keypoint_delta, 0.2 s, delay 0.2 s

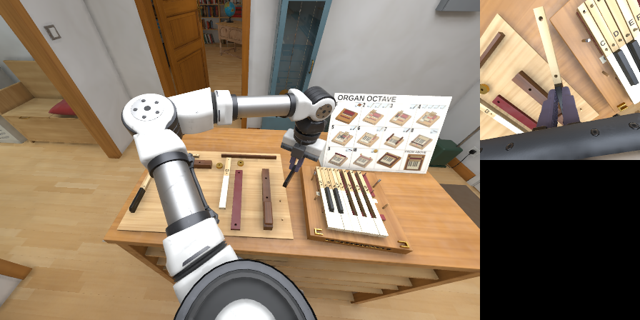R 182 427 389, -1 100 0, 83 1 -55, 9. Base. Camera 1459, 0 71 70, 100 0 0

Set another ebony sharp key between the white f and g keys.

R608500463508500490498500510 B500500500
